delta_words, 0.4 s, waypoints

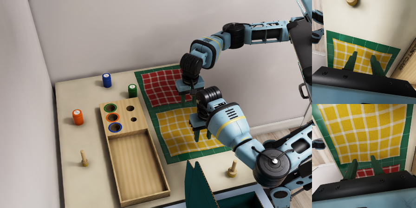R 148 989 1043, 2 100 0, -96 2 -29, 40. L 189 983 842, 0 100 0, -96 0 -28, 40. Base. Camera 1066, 0 69 72, 100 -1 0

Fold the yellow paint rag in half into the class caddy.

R left 11 down 9 near 6 cw 3 tipleft 1 L left 8 down 8 away 13 cw 3 B500500500
